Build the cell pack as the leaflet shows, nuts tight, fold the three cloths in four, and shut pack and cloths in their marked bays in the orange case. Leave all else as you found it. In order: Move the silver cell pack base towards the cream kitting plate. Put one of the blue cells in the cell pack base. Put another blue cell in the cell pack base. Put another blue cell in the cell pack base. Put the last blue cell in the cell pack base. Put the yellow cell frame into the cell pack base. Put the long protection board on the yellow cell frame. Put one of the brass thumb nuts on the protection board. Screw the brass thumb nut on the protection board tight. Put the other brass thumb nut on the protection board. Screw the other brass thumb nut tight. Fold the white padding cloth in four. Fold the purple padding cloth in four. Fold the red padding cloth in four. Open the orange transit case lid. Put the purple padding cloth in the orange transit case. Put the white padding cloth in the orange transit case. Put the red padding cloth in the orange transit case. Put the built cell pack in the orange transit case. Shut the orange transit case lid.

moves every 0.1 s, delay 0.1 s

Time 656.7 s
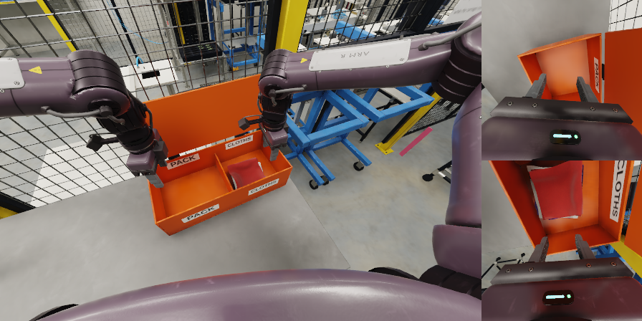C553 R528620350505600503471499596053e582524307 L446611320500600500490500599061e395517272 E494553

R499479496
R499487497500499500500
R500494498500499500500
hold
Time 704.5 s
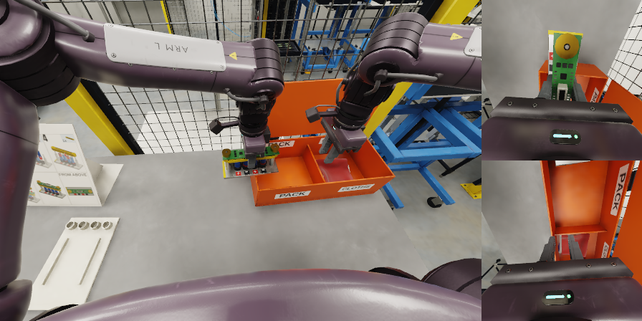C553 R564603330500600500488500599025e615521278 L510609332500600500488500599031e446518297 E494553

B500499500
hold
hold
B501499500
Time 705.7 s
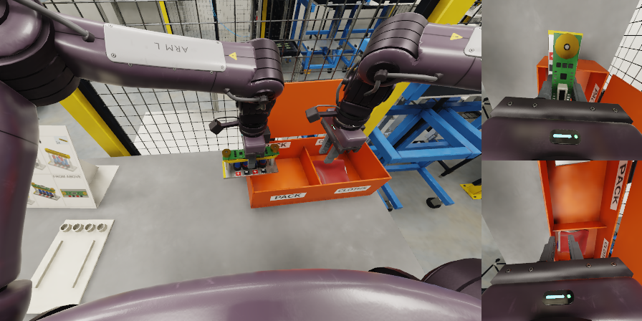C553 R563603330500600500488500599025e614521278 L510609331500600500488500599031e445518297 E494553

hold
B501498500
hold
B501498500
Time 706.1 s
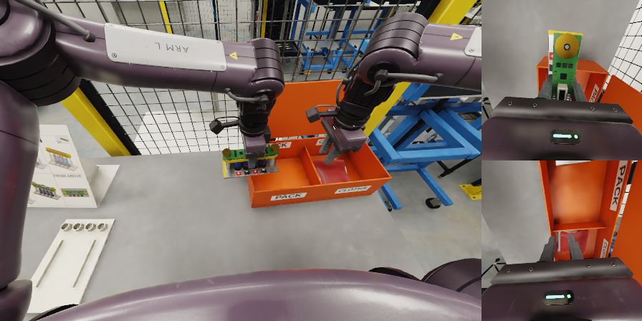C553 R564603330500600500488500599025e615521278 L510609332500600500488500599031e446518297 E494553

B501497500
B501497500
B501497500
B501497500
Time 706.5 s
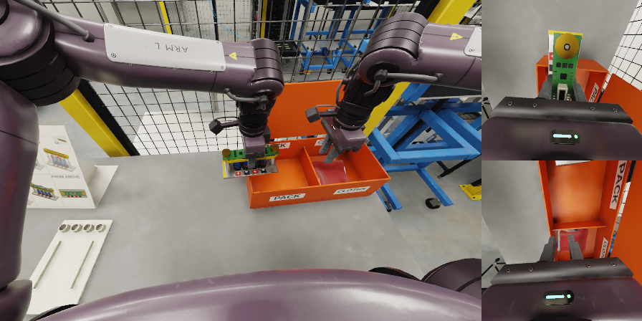C553 R564603330500600500488500599025e615521278 L510609332500600500488500599031e446518297 E494553

B501497500
B501496500
B501496500
B501496500
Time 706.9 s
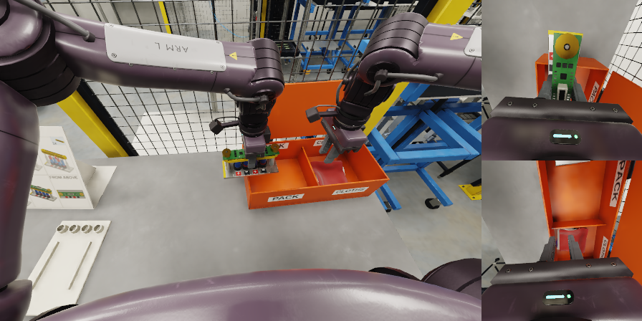C553 R564603330500600500488500599025e615521278 L510609332500600500488500599031e446518297 E494553

B502496500
B502495500
B502495500
B501495500
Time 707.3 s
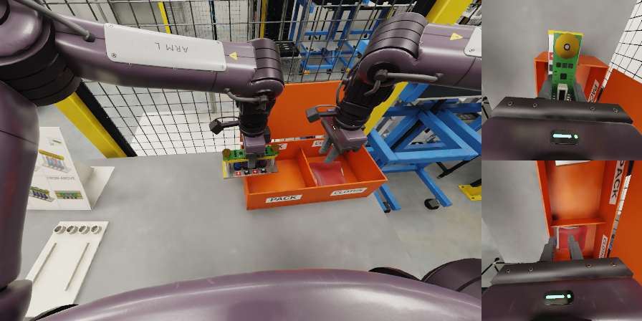C553 R564603330500600500488500599025e615521278 L510609332500600500488500599031e446518297 E494553

B501495500
B502495500
B502495500
B502495500
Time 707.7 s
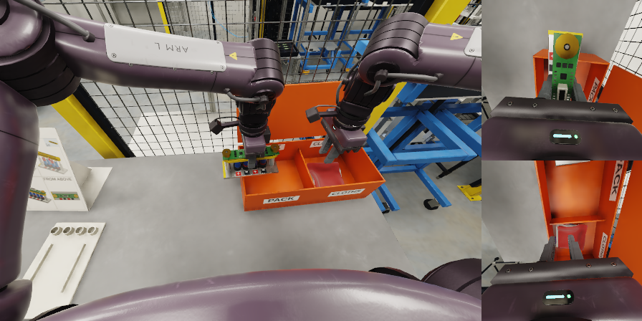C553 R564603330500600500488500599025e615521278 L510609332500600500488500599031e446518297 E494553

B501495500
B501495500
B502495500
B502495500
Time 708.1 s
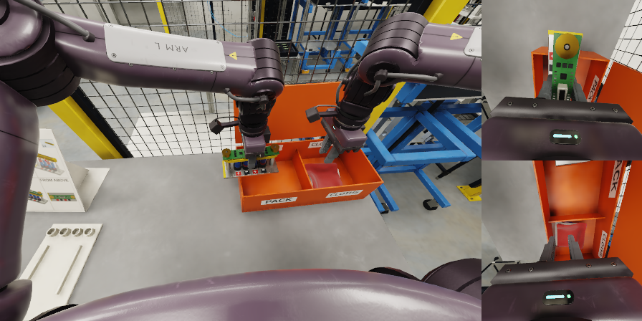C553 R564603330500600500488500599025e615521278 L510609332500600500488500599031e446518297 E494553

B502495500
B501495500
B501495500
B502496500
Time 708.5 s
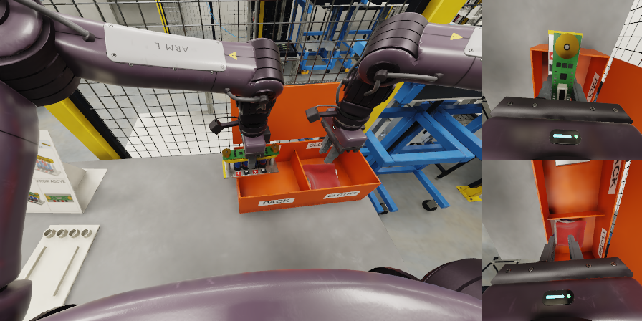C553 R564603330500600500488500599025e615521278 L510609332500600500488500599031e446518297 E494553

B502496500
B501496500
B501496500
B501496500
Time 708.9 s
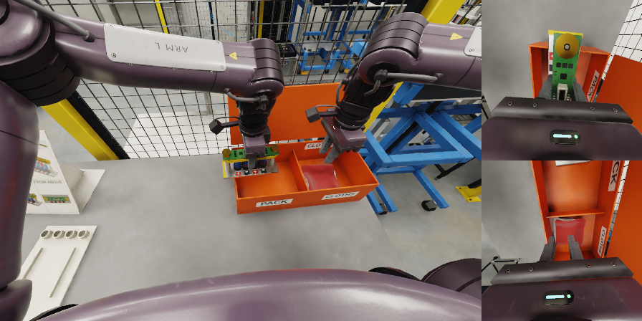C553 R564603330500600500488500599025e615521278 L510609332500600500488500599031e446518297 E494553

B501496500
B501497500
B501497500
hold
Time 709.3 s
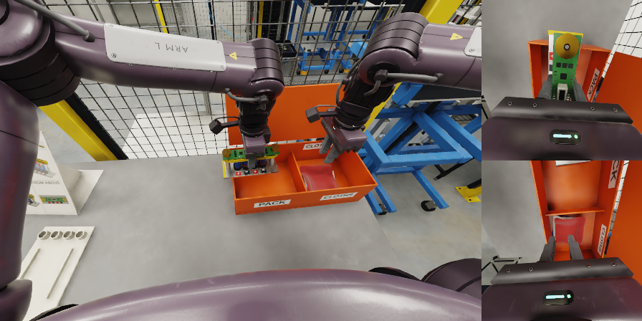C553 R564603330500600500488500599025e615521278 L510609332500600500488500599031e445518297 E494553

B501498500
B501498500
B501498500
hold
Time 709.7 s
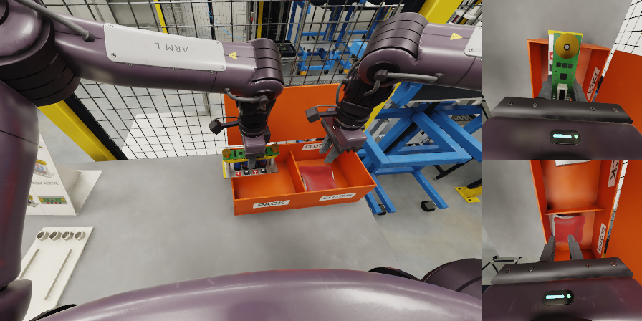C553 R564603330500600500488500599025e615521278 L510609332500600500488500599031e446518297 E494553

B500499500
hold
hold
B501499500
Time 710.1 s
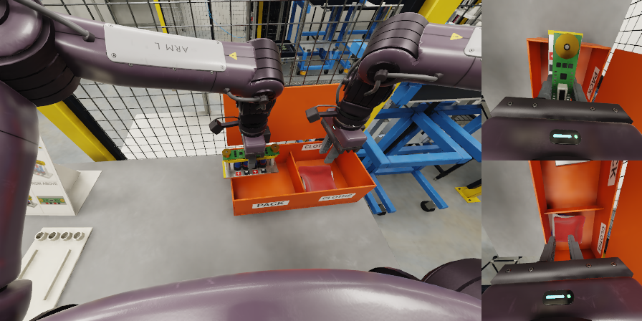C553 R564603330500600500488500599025e615521278 L510609332500600500488500599031e446518297 E494553

B502496500
B502492500
B503489500
B504487500
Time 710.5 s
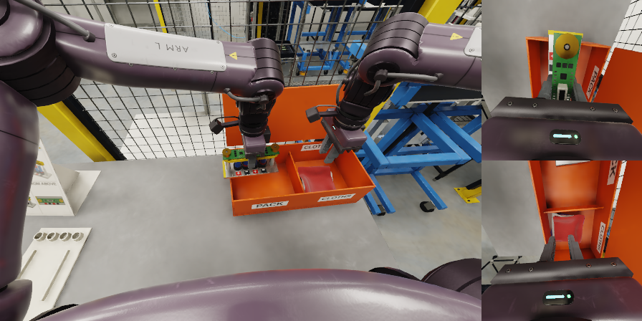C553 R564603330500600500488500599025e616521278 L510609332501600500488500599031e447518297 E494553

B505486500
B505486500
B504487500
B503489500
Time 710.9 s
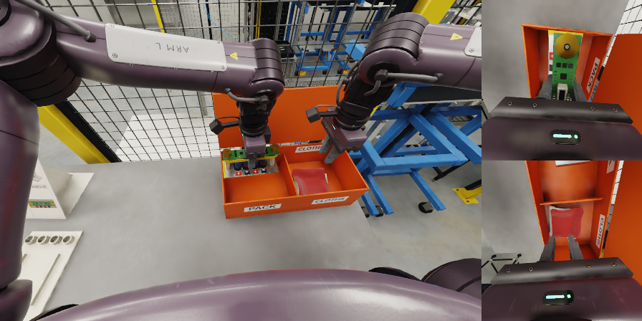C553 R564603330500600500488500599025e615521278 L510609332500600500488500599031e445518297 E494553

B503491500
B502494500
hold
hold
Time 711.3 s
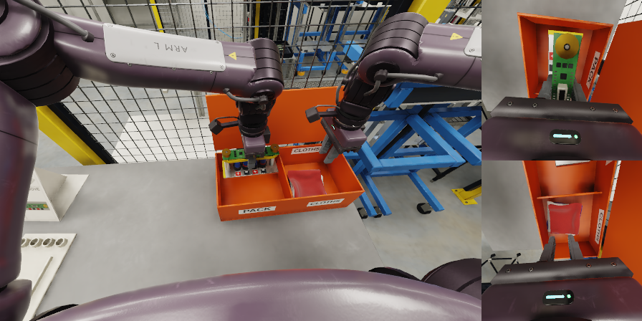C553 R563603330500600500488500599025e614521278 L510609332500600500488500599031e445518297 E494553

hold
L499500498
L501504498
L503510499
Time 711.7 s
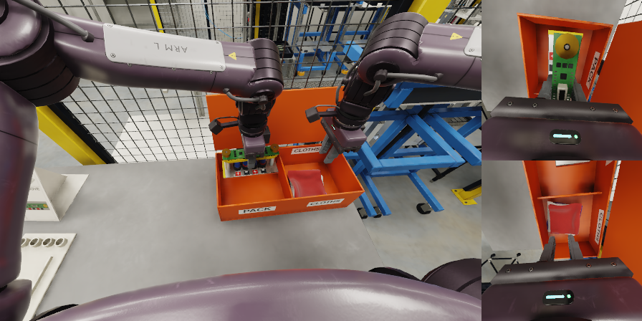C553 R564603330500600500488500599025e615521278 L510609332500600500488500599031e446518298 E494553

L503514499
L503518498500501500500
L503521498
L502523498
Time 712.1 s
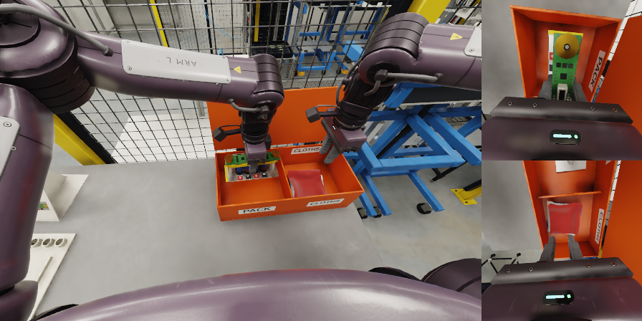C553 R564603330500600500488500599025e615521278 L511617331500600500488500599031e447522299 E494553

L501523498
L500524498
L500524498
L500523498e508513503
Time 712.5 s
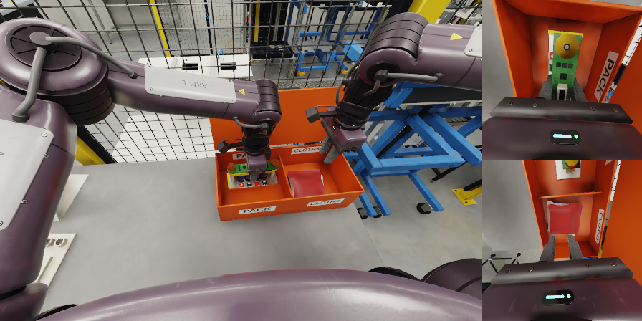C553 R564603330500600500488500599025e615521278 L513628331500600500489500599031e450529302 E494553

L499523499e508513503
L499520499e506514503
L498517498e505511502
L498512498
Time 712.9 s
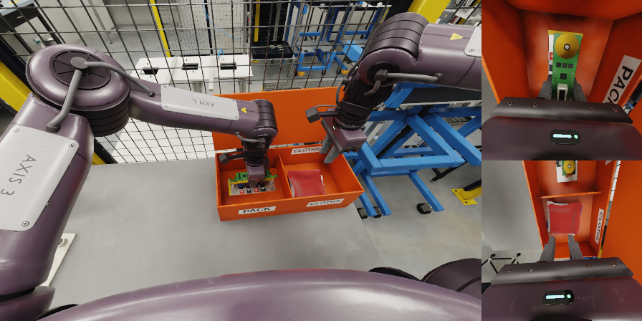C553 R564603330500600500488500599025e615521278 L513641332500600500489500599031e452537303 E494553

L499508499
L500505499
L499504498
L499502499
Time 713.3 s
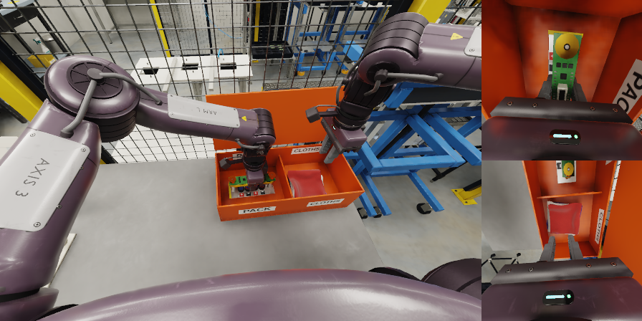C553 R564603330500600500488500599025e615521278 L513645331500600500489500599031e453539304 E494553

L499502499
hold
L499499498
hold
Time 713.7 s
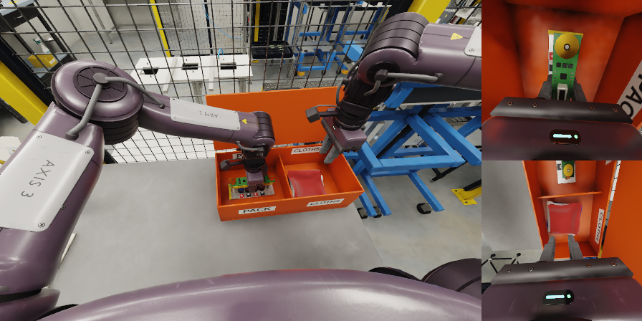C553 R564603330500600500488500599025e615521278 L513647332500600500489500599031e453540304 E494553

hold
hold
hold
hold
hold
L499500498500500500510
L499500498500500500509
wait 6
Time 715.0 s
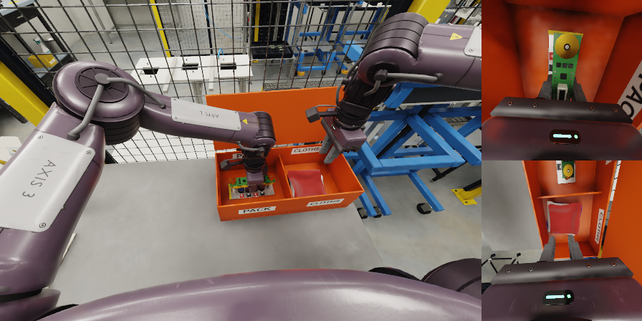C553 R564603330500600500488500599025e615521278 L513647332500600500489500599031e454540304 E494553

hold
hold
L499497500500500500513
L499494500
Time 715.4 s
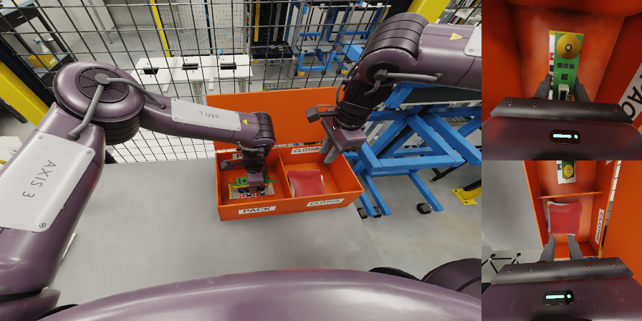C553 R564603330500600500488500599025e615521279 L513647331500600500489500599040e454540304 E494553

L499489499501500499517
L499483498
L499477499500500500518
L499475499
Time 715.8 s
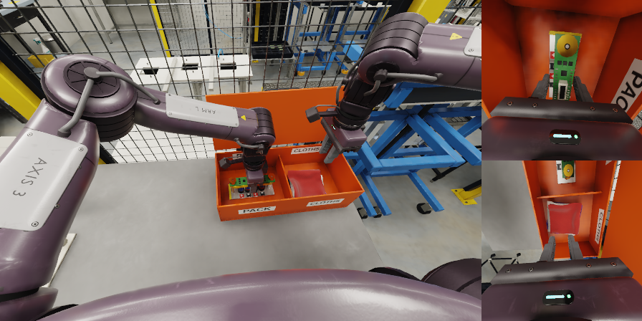C553 R564603330500600500488500599025e615521278 L513641331501600500489500599058e452536303 E494553

L498474499
L498473498
L495472497e495482495
L490471494
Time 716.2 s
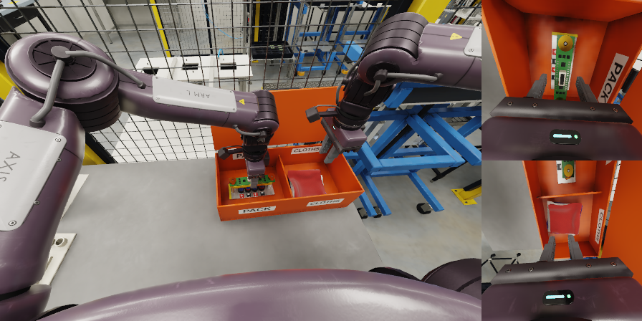C553 R564603330500600500488500599025e615521279 L512631332500600500489500599058e450531302 E494553

L484470492
L480470490
L475473488
L472479485
